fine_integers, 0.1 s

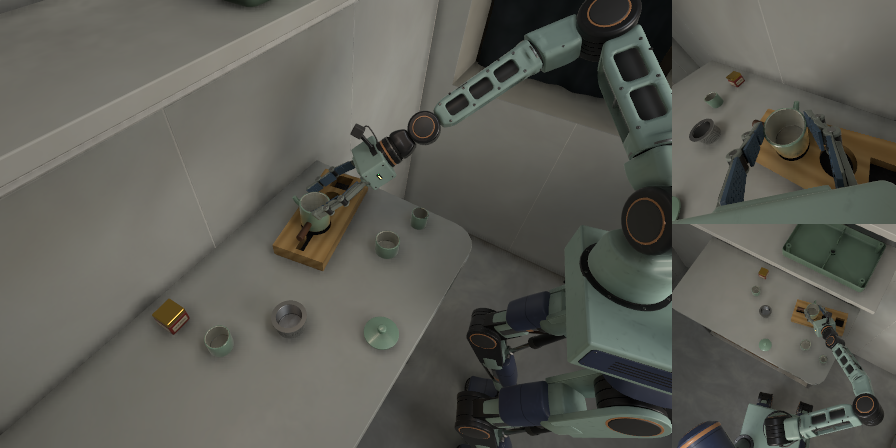R 642 -30 117, 70 44 -56, 53 -85 -1, 70. Camera 378 553 748, 24 -62 -75, -94 -35 -1
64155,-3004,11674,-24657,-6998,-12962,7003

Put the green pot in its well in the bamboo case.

64157,-3000,10074,-24650,-6995,-12960,5810
